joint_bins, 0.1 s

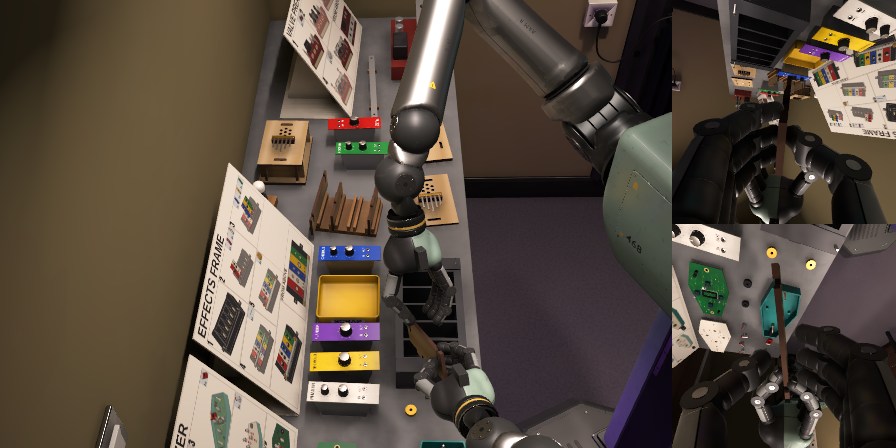R joints -31 132 31 128 -30 27 -5, 455 -154 279, 8 48 -88, -99 11 -3, 22, tips 0 -21 145, 23 19 147, 0 19 147, -23 19 147. L joints 77 41 -81 109 -41 22 -25, 468 -68 258, -15 -86 -49, 99 -17 -1, 0, tips 0 8 144, 23 -9 146, 0 -9 146, -23 -9 146. Torso joints 766. Base. Camera 819 468 1304, -23 -63 -74, -91 41 -6

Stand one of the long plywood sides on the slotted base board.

123 130 129 128 131 124 129 34 128 130 128 128 126 128 128 125 128 128 125 128 128 128 128 128 128 128 128 0 128 128 128 128 128 128 128 128 128 128 128 128 128 128 128 128
